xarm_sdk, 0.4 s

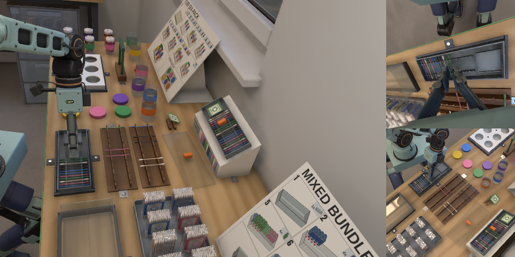R 276 59 43, 10 -32 -94, -26 91 -33, 10. Camera 480 -592 701, 13 77 -63, 98 -2 18
arm.set_servo_cartesian([275.9, 59.1, 42.6, -160.5, 0.3, -164.1])
arm.set_gripper_position(62)

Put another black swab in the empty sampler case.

arm.set_servo_cartesian([316.7, 81.6, 63.1, -160.5, 0.2, -164.2])
arm.set_gripper_position(73)
